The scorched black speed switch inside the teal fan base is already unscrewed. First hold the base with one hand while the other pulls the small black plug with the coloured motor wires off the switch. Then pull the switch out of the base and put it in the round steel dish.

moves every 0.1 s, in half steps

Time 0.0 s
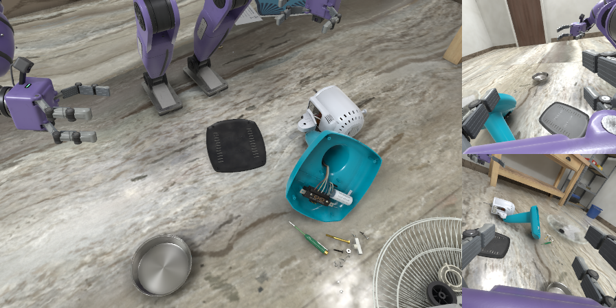C551 R427608368599514505508481402128e365553434 L543604448440507420420496560128e541543546

hold
R500506500 L500506500
R500520500e506520501 L500520500e488524496
R500536500e508538502 L500534500e482544495
R500544500e510544500 L499544498e483550492
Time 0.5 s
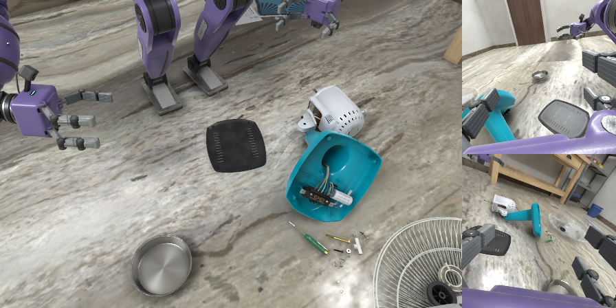C551 R426614368599514505508481402128e366557434 L543610448440507420420496560128e539548545

R502546499e514544495 L502548499e487548487
R502542499e512538497 L502542499e490542490
R502536499e508534497 L500536500e493536493
R498532501e506530498 L498532501e492532496
R498524501e506524501 L500524500e491526497
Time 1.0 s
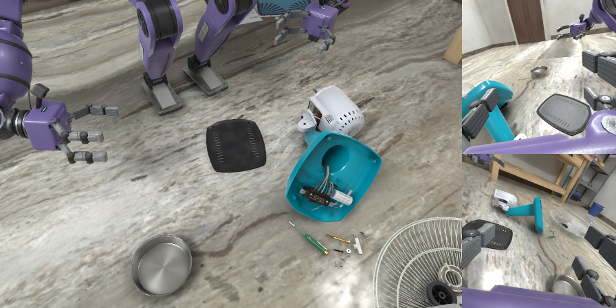C551 R427625367599514505508481402128e369567433 L543621448440507420420496560128e536560542

L500510500
hold
hold
R500502500
hold
hold
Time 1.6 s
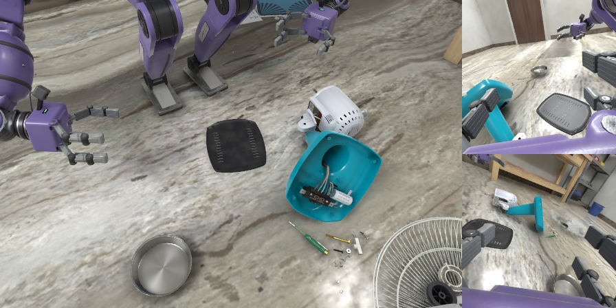C551 R426626368599514505508481402128e370569433 L543621448440507420420496560128e535561542

Le517490503
Le532482505
R504502499501500502460 L499502498502498499468e529480507
R516508501506498508460 L500508493507494495500e514484510
R528516505510498515460 L501514484510488490500e497484517
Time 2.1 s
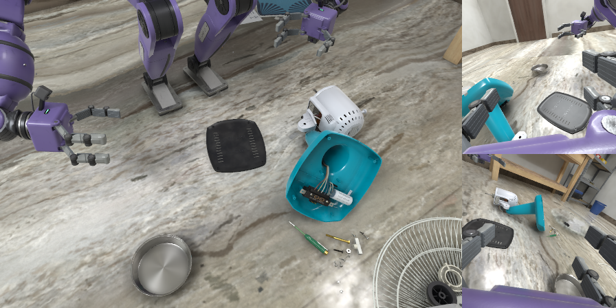C551 R428626368598517506509483402128e369569433 L543622447442510419419496558128e540558544

R542524505516498520500 L500522476514480485500e484488518
R551528507520496525460 L501526470518476483500
R552530505519496528465 L501526470519474485500
R552530505519496528500 L501526470520474484500
R553528507521496527500 L501526470519474482500
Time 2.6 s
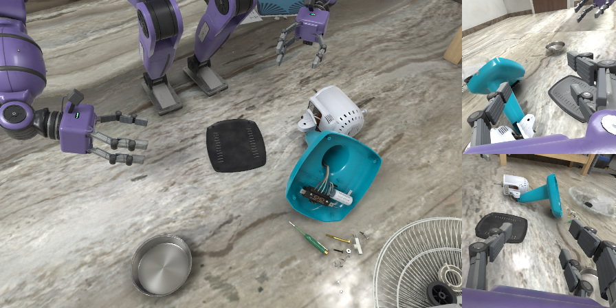C551 R442634370592537515514503401086e368567431 L543629439463531412408501539096e534555548

R552528505521496527500 L501526470519476482500
R551530507519496528500 L501526470520476484500
R553528507519496528500 L501526470520474484500
R552528508521496527500 L502526472519474482500
R552528505521494527500 L502524467518476483500
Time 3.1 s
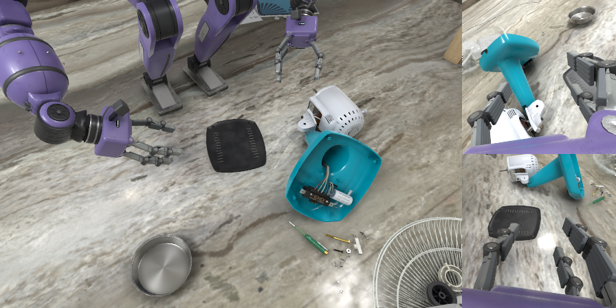C551 R457642372578556528514527405068e370568419 L543636431491551414402511517096e536553549

R552530505521494527500 L502522467518476483500
R551530507522496529500 L505524472519474482500
R551528507520496530500 L510528479520474484500
R553526507519496528500 L506528477520476484500
R553528507521496527500 L504528473522476483500
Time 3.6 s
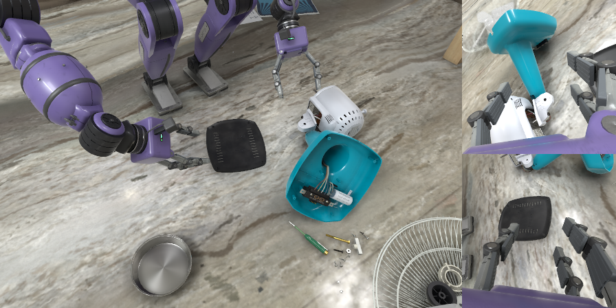C551 R471651374559568543508548413068e381573402 L544643422519564426403526497096e559556532

R548524506519496524500 L502526472522476483500
R538518506514496520500 L501526473520476484500
R525512505509498513500 L502524472519476485500
L502526472519476485500
R502502499501500502500 L505526472517478486500
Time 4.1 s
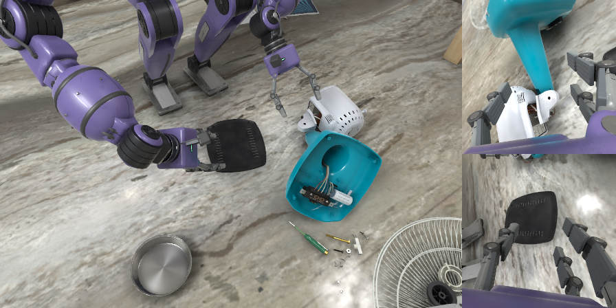C551 R480655375547570553502559419068e394576394 L545651415545571446411543482096e549572518

L509526474514482488500
R500500500 L512528475512484489500
L515528475509488492500
L519530478507492495500
L522530483503494498500
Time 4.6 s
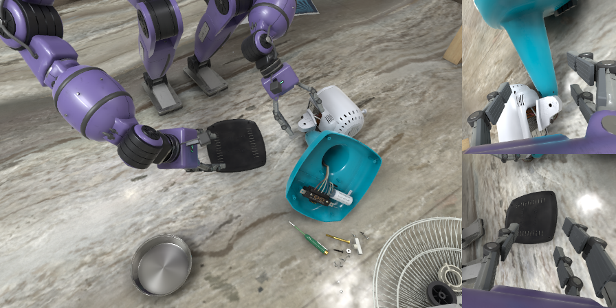C551 R480655375547570553502559420068e394576393 L549659408558572461419553476096e541581504

L522530483502496499500
L522528483
L518522488
L508510494
L502502499
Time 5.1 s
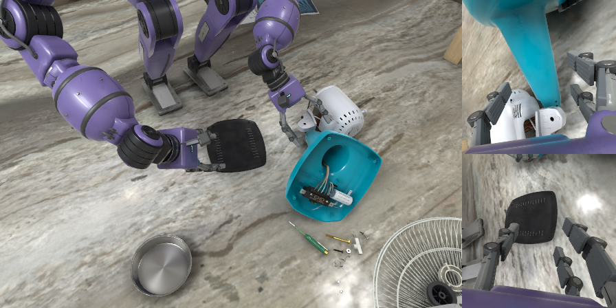C551 R480655375547570553502559420068e394576393 L554665404559571462419554475096e541583498

hold
hold
L507508495
L515518490
L521528485500498500500
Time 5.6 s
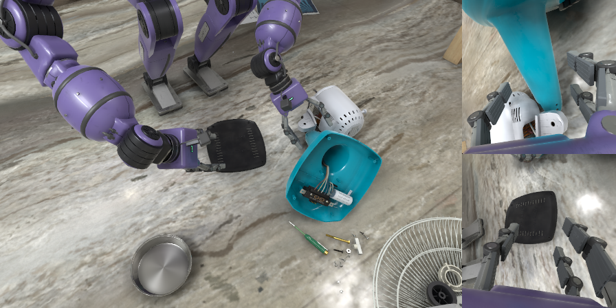C551 R480655375547570553502559420068e394576393 L556668403559571463419554475096e542583497

L526534482
L530536480
L530534480500498500500
L523528484
L517520489
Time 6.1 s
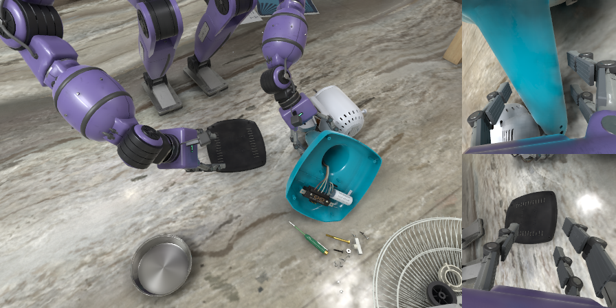C551 R480655375547570553502559420068e394576393 L564677398560571464420554473096e542584488

L509510496
hold
hold
L500500500501500502460
L500500500500500500460
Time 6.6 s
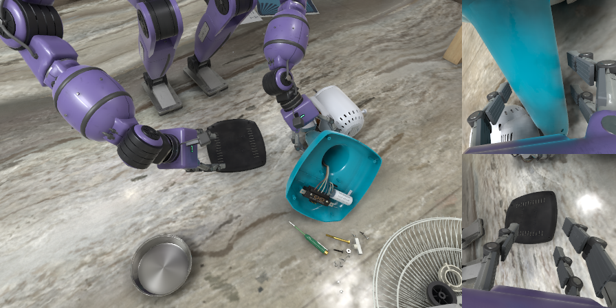C551 R480655375547570553502559420068e394576393 L564678397560572464420553474096e542584487

L500500500500500500460
hold
hold
L500500500500500500461
hold
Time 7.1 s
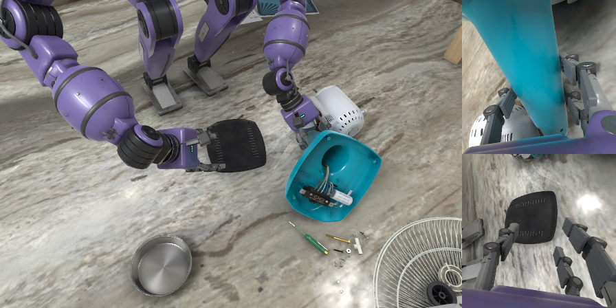C551 R480655375547570553502559420068e394576393 L564678397560572464420553473069e542584487

hold
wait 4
L494500499502506499500
L490498500500512500500
L484498501500520500500
L481498501497526499500
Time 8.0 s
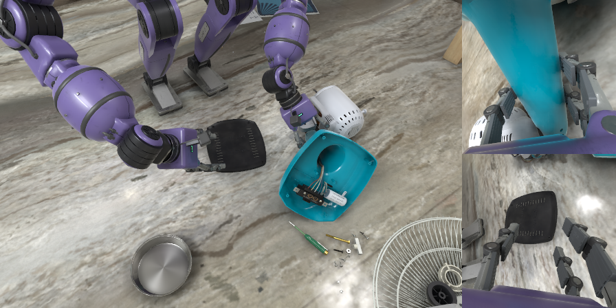C551 R480655375547570553502559420068e394576393 L562678398556572459418553480069e544583489

L479496502497526499500
L479496502497526502500
L481496504497526502500
L482494505496526501500
L480494506496526501500
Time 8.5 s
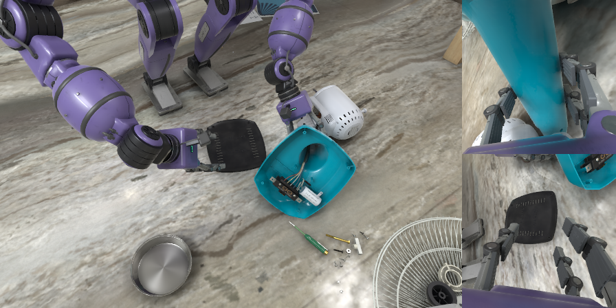C551 R480655375547570553502559420068e394576393 L556678398543571444415553502069e550580494

L481494508497526502500
L482496510497524502500
L481496511497524502500
L481496511498524504500
L481496511499524503500
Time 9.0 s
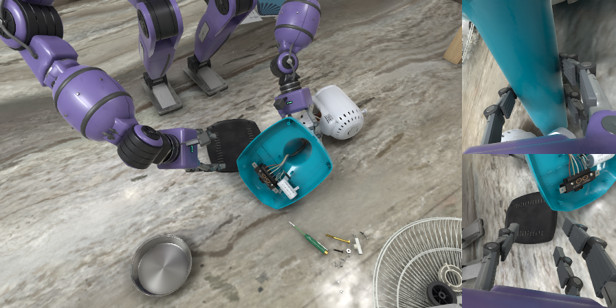C551 R480655375547570553502559420068e394576393 L551677401527570434418552523068e557575498

R503506505 L482496512498524501500
R510514510 L483496514498526501500
R517522518 L483498514499526503500
R519530521 L485498513499524503500
R520532523 L484498516499524503500
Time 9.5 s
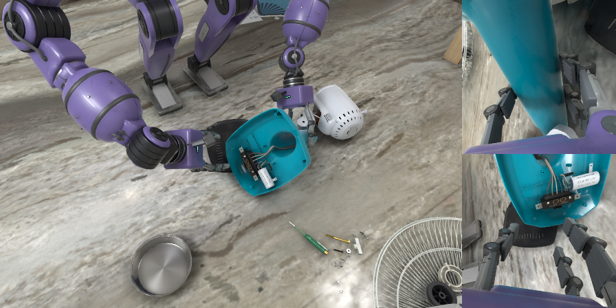C551 R483660379547570553502560420068e397578395 L546677404509571430427552543068e562571500

R520530523 L487496516498524501500
R521530524 L490494514498518501500
R520532523 L493496512499512503500
R520532523 L493500505502506499500
R519530521 L496502501503500493500
